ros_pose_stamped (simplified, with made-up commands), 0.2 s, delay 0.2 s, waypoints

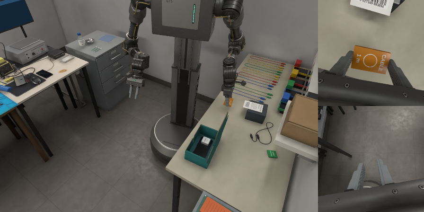R 385 -218 135, 57 0 -82, 0 -100 0, 30. L 161 367 85, 4 18 -98, 99 -10 2, 78. Base. Camera 1287 326 997, -68 -28 -68, -36 93 -2
right_pose: {position: {x: 0.3847, y: -0.2181, z: 0.1349}, orientation: {x: 0.954, y: 0.002, z: 0.300, w: 0.001}}
right_gripper: {position: 0.0296}
left_pose: {position: {x: 0.1608, y: 0.3665, z: 0.0848}, orientation: {x: -0.738, y: -0.669, z: -0.074, w: 0.055}}
left_gripper: {position: 0.0780}
base: {forward: 0.0000, left: 0.0000, turn_left: 0.000}

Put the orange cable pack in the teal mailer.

right_pose: {position: {x: 0.3850, y: -0.2184, z: 0.1348}, orientation: {x: 0.954, y: 0.002, z: 0.299, w: 0.001}}
left_pose: {position: {x: 0.2440, y: 0.3447, z: 0.1148}, orientation: {x: -0.737, y: -0.668, z: -0.078, w: 0.072}}
left_gripper: {position: 0.0747}
base: {forward: 0.0000, left: 0.0000, turn_left: -0.001}
